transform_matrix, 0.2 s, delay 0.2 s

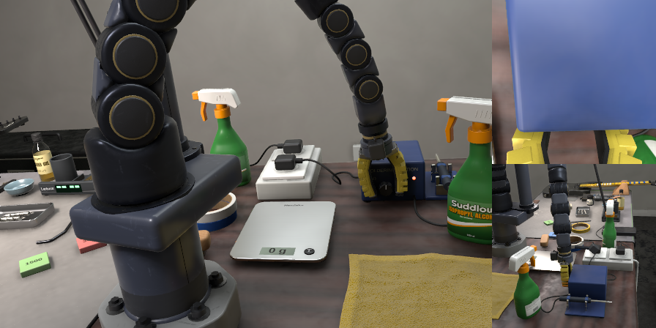R 179 369 40, 12 9 -99, 96 23 14, 31. Camera 338 -363 374, -46 82 -34, 88 45 -13
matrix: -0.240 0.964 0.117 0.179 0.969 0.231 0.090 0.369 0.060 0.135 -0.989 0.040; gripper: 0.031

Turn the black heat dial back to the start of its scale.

matrix: -0.212 0.924 -0.320 0.183 0.975 0.221 -0.007 0.372 0.065 -0.313 -0.947 0.038; gripper: 0.029
